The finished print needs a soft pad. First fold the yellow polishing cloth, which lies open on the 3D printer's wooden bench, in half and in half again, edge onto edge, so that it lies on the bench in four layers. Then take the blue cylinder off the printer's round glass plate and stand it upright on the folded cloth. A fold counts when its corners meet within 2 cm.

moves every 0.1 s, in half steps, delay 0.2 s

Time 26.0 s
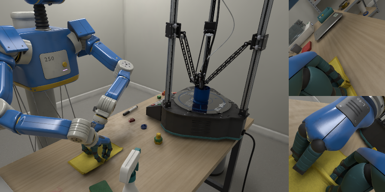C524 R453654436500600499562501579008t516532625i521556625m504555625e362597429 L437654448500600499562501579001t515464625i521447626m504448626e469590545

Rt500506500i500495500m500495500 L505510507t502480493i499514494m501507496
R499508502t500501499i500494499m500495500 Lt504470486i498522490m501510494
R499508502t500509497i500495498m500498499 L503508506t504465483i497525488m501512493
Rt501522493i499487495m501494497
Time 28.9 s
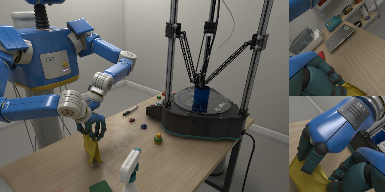C524 R450625433500600500562500579000t516538625i522552626m503547625e358586421 L435625445500600501562500579000t515463625i521449626m502452625e474576543

R545520558 L543518557
R548520565 L548520565
R550518566 L549520568
R548526565 L547528567
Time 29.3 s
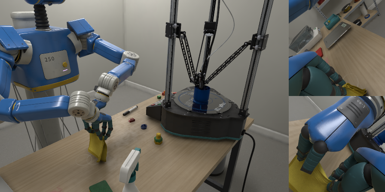C524 R458630443500600500562500579000t516538625i522552626m503547625e366588425 L443630455500600500561500579000t515463625i521449626m502452625e479578555

R545536561 L544536560
R541544556 L541544556e507512552
R537548552 L537548552
R530548543 L530548543
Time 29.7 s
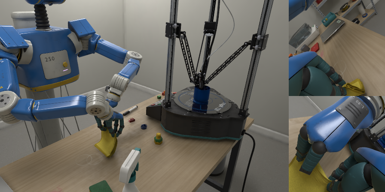C524 R469637456500600500562500579000t516538625i522552626m503547625e376592432 L453637468500600500561500579000t515463625i521449626m502452625e481581568

R524546535 L526546536
R516536523 L517536526
R512524516 L511524518
R504510509 L504512509
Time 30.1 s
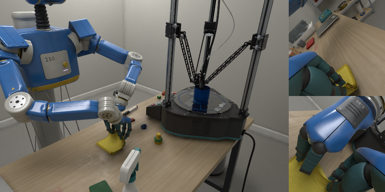C524 R475647465500600500562500579000t516538625i522552626m503547625e382595438 L460647477500600500561500579000t515463625i521449626m502452625e480585575

R499502502
hold
hold
Ri497477489 Lt504467484i497523488m503509495
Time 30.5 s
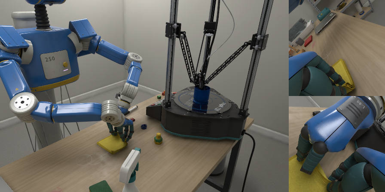C524 R476650466500600500562500579000t516538625i522552626m503547625e383596439 L461650478500600500561500579000t515463625i521449626m502452625e480586576

Rt501522490i498487494m501500498 Lt502484495i499507498m501496501
Rt499499498i500507500m501513501 Lt500521503i500472504m500468505
Rt499482499i500521499m499527502 Lt501543500i500451500m500448501
Rt499478500i500522500m501522501 Lt501550498i499451498m501454499
Rt500479501i500520499m501515500 Lt500537495i499470496m502473497
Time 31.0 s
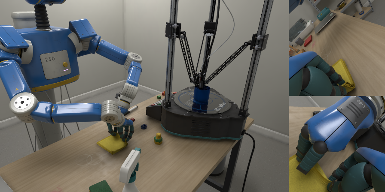C524 R477650466500600500562500579000t515539623i521555626m503554625e383596439 L461650478500600500561500579016t515467626i522438628m503435629e480586576

Rt500491500i500508499m501507499 Lt500517496i500486496m501487497
Rt500498500 Li500494498
Rm500502500 Lt500501500
hold
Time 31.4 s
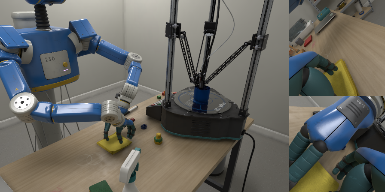C524 R477650466500600500562500579043t515518624i521576625m504574625e383596439 L461650478500600500561500579096t515512623i521396625m504397626e480586576

Ri500500501
hold
hold
hold
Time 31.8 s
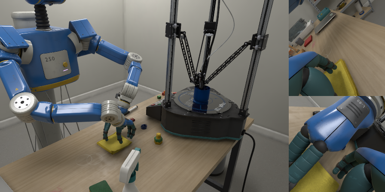C524 R477650466500600500562500579043t515518624i521575626m504576625e383596439 L461650478500600500561500579096t515512623i521395624m504394625e480586576

R499494502 L499494502
R506478510 L506478510
R511458518e516488505 L514460520500498500500
R499446502499502502500e502484492 L522446529501490505500
R479446476499506502500e482486476 L529442533503478511500
R457452447500508500500 L530446531505466515500
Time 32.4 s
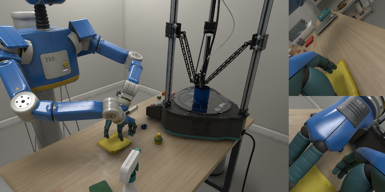C524 R478645468500600500562500579043t515518624i521575626m504576625e384594439 L463645481500600500560500580096t515512623i521395624m504394625e482582581

R440460428500508500500 L530450529506458517500
R433462420500510500500 L528454528505456519500
R432462421500510500500 L530456529505456519500
R434462422500510500500 L530456529505456519500
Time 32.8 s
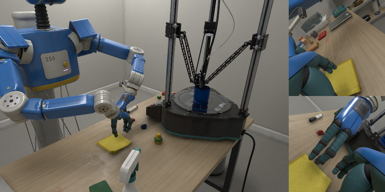C524 R469635456500600499566501575043t515518624i521575626m504576625e372591429 L470634488488599502537503593096t515512623i521395624m504394625e483576591

R436464423500510500500 L530456529505458519500e500466544
R438466427500510500500 L530456529502458520500
R439470434502510501500 L529460530501456522500
R437474445502510501500 L528464532497456521500
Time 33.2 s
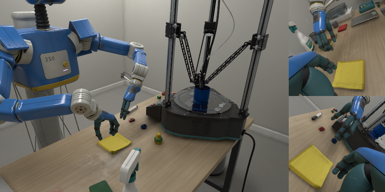C524 R455628440500600499572500570043t515518624i521575626m504576625e357587422 L476625494474596499505503600096t515512623i521395624m504394625e483570601

R440480456500510500500 L528468532494458522500
R443486467499510502500 L528474532491458520500
R445490475499510502500 L528476532488458521500
R449492480500510500500 L526478531487460522500
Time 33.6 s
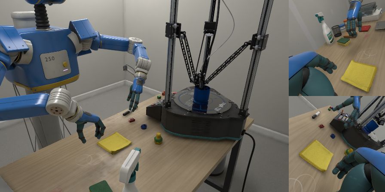C524 R442623428500600500577500564043t515518624i521575626m504576625e343584418 L482617500460591486473503596096t515512623i521395624m504394625e480565613

R447494481500510500500 L526478531487460522500
R447494481500510500500e448496502 L524480530487460522500
R447494481500510500500 L524480530486460520500
R450494483500510500500 L527482534486458520500
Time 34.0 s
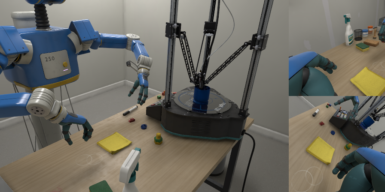C524 R431622424500600500582500558043t515518624i521575626m504576625e331582418 L488613505454581465445505583096t515512623i521395624m504394625e475561623

R454494483500508500500 L530482540484458519500
R464494486500508500500 L536484546481460517500
R473494491 L540490551481462512500
R482496494 L539494548483468509500
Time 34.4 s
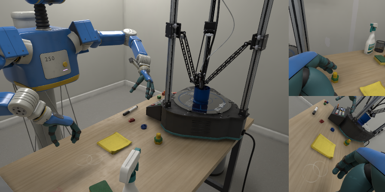C524 R421621420500600500585500552043t515518624i521575626m504576625e321580419 L494609512458570442422504562096t515512623i521395624m504394625e469554632

R490498497500502500500e499498502 L533496542485474505500e477492524
R494498499e499502502 L530498536486478504500e473528531
Re500500500 L532498540485476503500e464558539
L537498547483472502500
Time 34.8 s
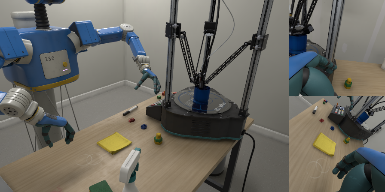C524 R418621418500600500586500550043t515518624i521575626m504576625e319579419 L503608521468559426410505543096t515512623i521395624m504394625e463552638

L542498555483470502500
L551500564481468505500
L556500567479464504500
L559500569476460505500
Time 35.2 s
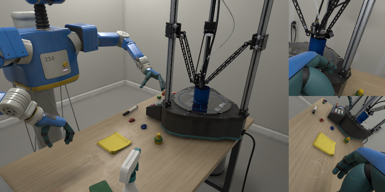C524 R418621418500600500586500550043t515518624i521575626m504576625e318579419 L512607530483549415403507523096t515512623i521395624m504394625e453568647

L561500570476458505500
L564500558477460503500
L568502542477462503500
L575502518480462502500
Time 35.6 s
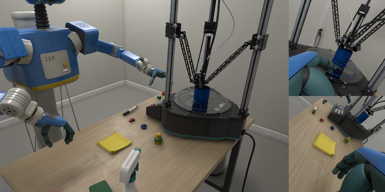C524 R418621419500600500586500550043t515518624i521575626m504576625e319579419 L526607545507534406400505494096t515512623i521395624m504394625e438593646

L582504499484460500500
L581506480487464499500
L575504467490470497500
L557502466492476498500
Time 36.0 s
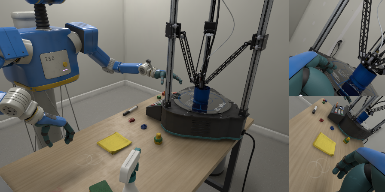C524 R418621419500600500586500550043t515518624i521575626m504576625e319579419 L544608549533521408406500466096t515512623i521395624m504394625e436617625

R497498501 L539500472495482497500
L522496485498490499500e511512453
L508494493e509502484
Le504500498
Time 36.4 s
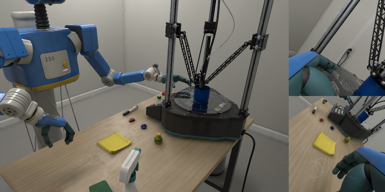C524 R418621418500600500586500550043t515518624i521575626m504576625e319579419 L555610543547516413412499452096t515512623i521395624m504394625e439625606

hold
hold
hold
hold
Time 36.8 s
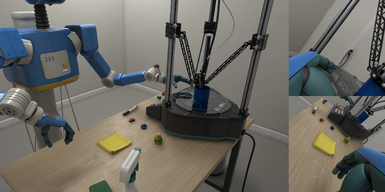C524 R418621418500600500586500550043t515518624i521575626m504576625e318579419 L556609542548517414413499451096t515512623i521395624m504394625e439625606

L497496501
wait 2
L511498477
L526498451
L537498429
L541498425
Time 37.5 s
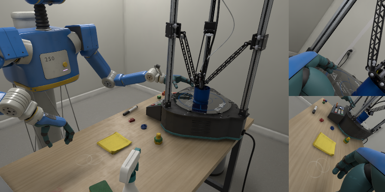C524 R418621419500600500586500550043t515518624i521575626m504576625e318579419 L559609537548516414412499452096t515512623i521395624m504394625e442625601

L541496425
L539494428
L534496437
L534498441
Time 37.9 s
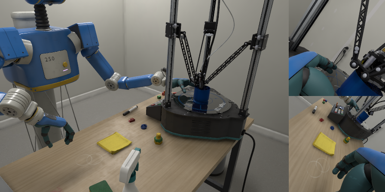C524 R418621418500600500586500550043t515518624i521575626m504576625e318579419 L568609521548517414412500452096t515512623i521395624m504394625e450622585

L531498451
L526496455
L522496466
L517496475
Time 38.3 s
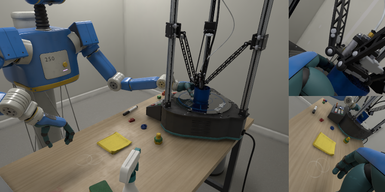C524 R418621418500600500586500550043t515518624i521575626m504576625e318579419 L575609509548517414412499452096t515512623i521395624m504394625e456617573

L508498486
hold
hold
L500496504
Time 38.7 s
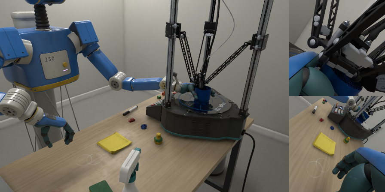C524 R418621418500600500586500550043t515518624i521575626m504576625e318579419 L577609505548517414413499452096t515512623i521394624m504394625e458615569

hold
Lt500494501i500509501m500505500
hold
Lt500498501m500505500
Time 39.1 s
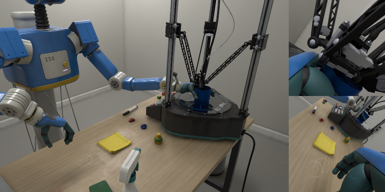C524 R418621418500600500586500550043t515518624i521575626m504576625e318579419 L577609506548517414413499451096t515512623i521396625m504395625e458615569

Li500499500m500505500
Lt500501500m500505500
Lm500505500
Lm500505500
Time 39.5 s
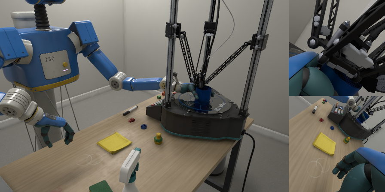C524 R418621418500600500586500550043t515518624i521575626m504576625e318579419 L577609506548517414413499451093t515509624i521400625m504402625e458615569

Lm500505500
Lm500505500
Lm500505500
Lm500505500
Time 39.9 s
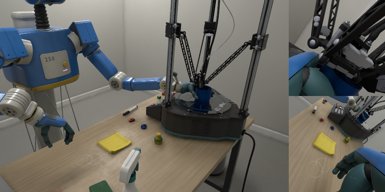C524 R418621418500600500586500550043t515518624i521575626m504576625e318579419 L577609506548517414413499451092t515510623i521400625m504408625e458615569

Lm500505500
Lm500505500
Lm500505500
Lm500505500
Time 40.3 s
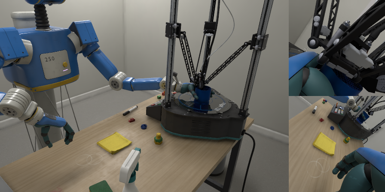C524 R418621418500600500586500550043t515518624i521575626m504576625e318579419 L577609506548517414413499451089t515510623i521400625m504413625e458615569

Lt500493502i500503501m500501500
Lt500482504i500510502m500503500
Lt501472503i500516502m500506499
Lt501472502i500517501m500511498
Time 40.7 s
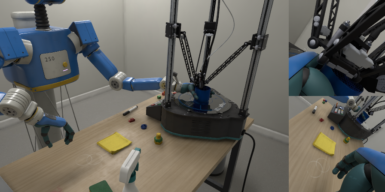C524 R418621418500600500586500550043t515518624i521575626m504576625e318579419 L577609506548517414413500451083t515506625i521403626m504414626e458615569

Lm500514497
Lt500481501i499513501m500515497
Lm500515497
hold
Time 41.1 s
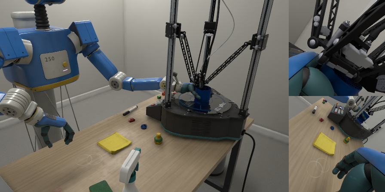C524 R418621418500600500586500550043t515518624i521575626m504576625e318579419 L577609506548516414413500452071t515498626i520409626m504414626e458615569

hold
hold
L500498504
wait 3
L501498498t500490501i500506501m500508499
L503498495t500499500i500501500m500501500
Lt500502500i500498500m500498500
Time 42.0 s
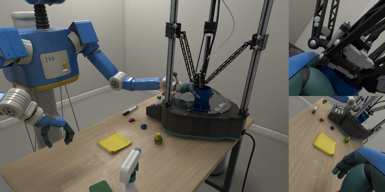C524 R418621418500600500586500550043t515518624i521575626m504576625e318579419 L577609506548516414413500452071t515498626i520409626m504414626e458614569

Lt500503500i500496500m500496500
L500498500t500507499i500494500m500486499
Lt500509498i500492499m500480499
Lt500504499m500502500
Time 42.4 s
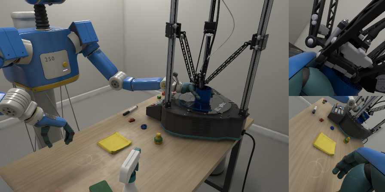C524 R418621418500600500586500550043t515518624i521575626m504576625e318579419 L578609505548517414413500451081t515503625i521404626m504410626e458614569

Li500499500m500504500
Lt500498500m500505500
Li500501500m500504499
Lm500505500
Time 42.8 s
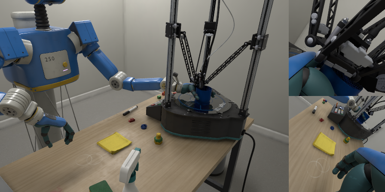C524 R418621418500600500586500550043t515518624i521575626m504576625e318579419 L578609505548517414413499451092t515509624i521398625m504405626e459614569

Lm500505500
Lm500505500
Lm500505500
Lm500505500
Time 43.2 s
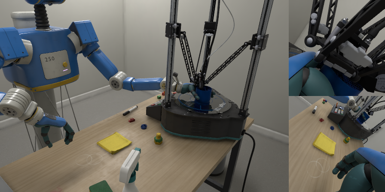C524 R418621418500600500586500550043t515518624i521575626m504576625e318579419 L578609505548517414413499451088t515507624i521399625m504409625e459614569

Lm500505500
Lt500495501i500502501m500501500
Lt500485502i500509502m500503500
Lt500474502i500516502m500506499
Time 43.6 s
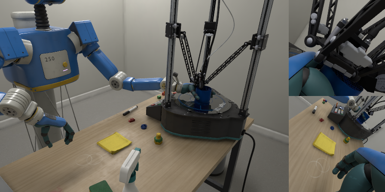C524 R418621418500600500586500550043t515518624i521575626m504576625e318579419 L578609505548517414413499451085t515507624i521399625m504414625e459614569

Lt501472501i500518502m500510498
Lt501477500i500513501m500512498
Lt500478499i500512500m500515497
hold
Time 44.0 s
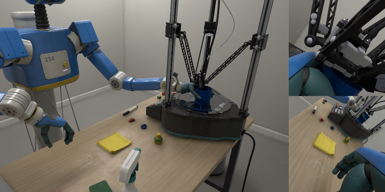C524 R418621418500600500586500550043t515518624i521575626m504576625e318579419 L578609505548517414413499451070t516496625i521408627m504414625e458614569

Lt500480500
hold
L498498503
L486496515e493508517
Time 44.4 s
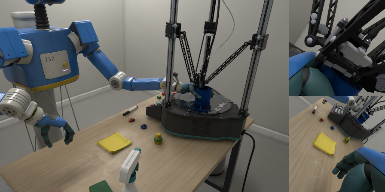C524 R418621418500600500586500550043t515518624i521575626m504576625e318579419 L578609505548517414413499451067t516495625i521411626m504414625e458614569

L473494531e481522533
L458494548e469532545
L449494556498500499500e463534552
L447496559
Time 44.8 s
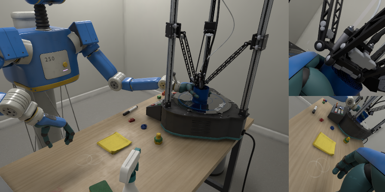C524 R418621418500600500586500550043t515518624i521575626m504576625e318579419 L573609510548517414413499451067t515495625i521411626m504414625e454618575

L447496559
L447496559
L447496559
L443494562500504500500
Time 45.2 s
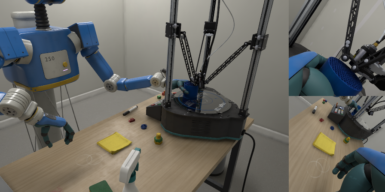C524 R418621418500600500586500550043t515518624i521575626m504576625e318579419 L562609523548516414413499451067t515495625i521411626m504414625e445625586

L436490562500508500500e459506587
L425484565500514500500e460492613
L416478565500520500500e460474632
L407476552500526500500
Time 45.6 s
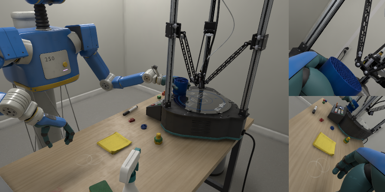C524 R418621418500600500586500550043t515518624i521575626m504576625e318579419 L548607536544516412410499456066t515494625i521410626m504416625e435627605

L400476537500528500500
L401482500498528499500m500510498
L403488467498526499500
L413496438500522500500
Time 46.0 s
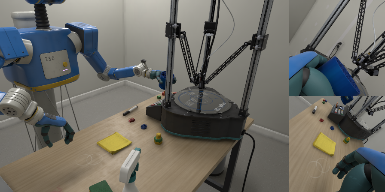C524 R418621419500600500586500550043t515518624i521575626m504576625e318579419 L527603543526516405404500473065t515494625i521410626m504417625e426618629

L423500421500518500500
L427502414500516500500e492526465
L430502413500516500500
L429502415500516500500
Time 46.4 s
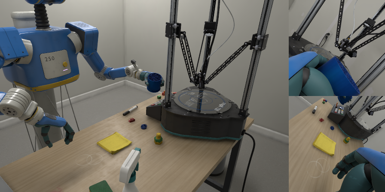C524 R418621418500600500586500550043t515518624i521575626m504576625e319579419 L510604527513516402401499486065t515494625i521410626m503417625e422622626

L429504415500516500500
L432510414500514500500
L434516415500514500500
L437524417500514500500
